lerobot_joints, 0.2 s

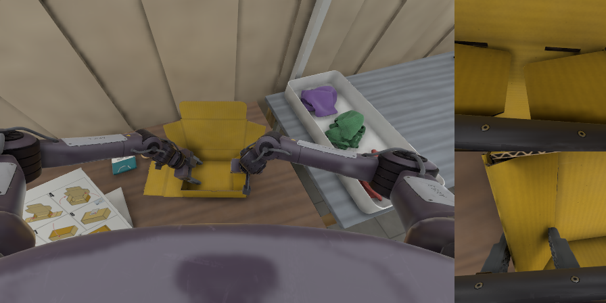R joints 49 31 -85 94 -54 -45 134, 433 -60 835, 29 9 -95, 0 100 9, 44. L joints 63 42 -110 83 -31 6 37, 439 123 800, 3 -47 -88, 100 -1 4, 80. Torso joints 844. Base. Head 0 60. Camera 109 0 1539, 51 0 -86, 0 -100 0
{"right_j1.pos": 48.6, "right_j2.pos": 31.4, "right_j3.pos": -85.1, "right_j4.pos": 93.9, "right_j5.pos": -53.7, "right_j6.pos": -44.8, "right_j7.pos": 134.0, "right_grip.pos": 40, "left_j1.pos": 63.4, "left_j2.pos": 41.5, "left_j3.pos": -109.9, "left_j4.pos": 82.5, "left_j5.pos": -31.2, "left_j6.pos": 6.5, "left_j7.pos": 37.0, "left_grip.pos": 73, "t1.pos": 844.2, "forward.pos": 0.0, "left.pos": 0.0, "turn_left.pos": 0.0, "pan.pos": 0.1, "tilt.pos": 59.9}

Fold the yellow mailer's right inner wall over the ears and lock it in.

{"right_j1.pos": 48.3, "right_j2.pos": 30.7, "right_j3.pos": -90.6, "right_j4.pos": 92.5, "right_j5.pos": -44.9, "right_j6.pos": -52.6, "right_j7.pos": 129.9, "right_grip.pos": 31, "left_j1.pos": 61.6, "left_j2.pos": 40.4, "left_j3.pos": -110.2, "left_j4.pos": 78.9, "left_j5.pos": -30.3, "left_j6.pos": 10.0, "left_j7.pos": 36.3, "left_grip.pos": 73, "t1.pos": 841.6, "forward.pos": 0.2, "left.pos": -0.1, "turn_left.pos": 0.0, "pan.pos": 0.1, "tilt.pos": 59.9}
